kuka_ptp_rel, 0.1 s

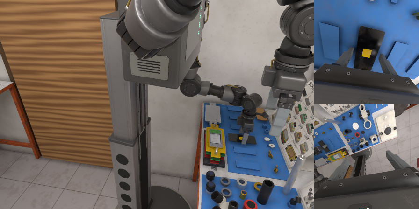R joints 133 34 -123 138 -60 18 -171, 380 -240 481, 0 0 -100, 0 -100 0, 110. L joints -2 1 7 90 -35 -88 37, 388 265 24, 0 0 -100, 16 -99 0, 77. Torso joints 929. Base. Camera 267 -738 775, -28 80 -53, 94 34 1

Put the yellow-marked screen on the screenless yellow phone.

L: PTP_REL {A1 -0.01, A2 0.09, A3 -0.13, A4 -0.13, A5 0.07, A6 0.16, A7 0.06}
